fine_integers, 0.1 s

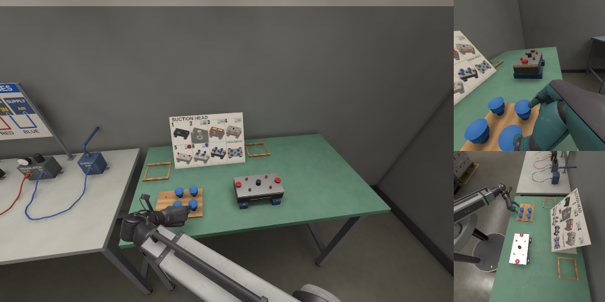R 506 315 928, 71 -3 -71, -4 -100 0, 32, tips 15 13 122, 15 82 123, 6 36 86, -8 31 78, -18 32 70. Base. Camera 38 164 1612, 77 -7 -63, -9 -100 0
50570,31484,92799,28883,-641,11997,3160,1540,1274,12193,1538,8241,12307,646,3627,8643,-848,3119,7815,-1815,3189,6999,0,0,0

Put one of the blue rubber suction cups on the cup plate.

51121,32110,92595,28883,-639,11995,3175,1542,1252,12192,1536,8241,12311,653,3596,8630,-854,3101,7732,-1781,3191,7058,1,0,3
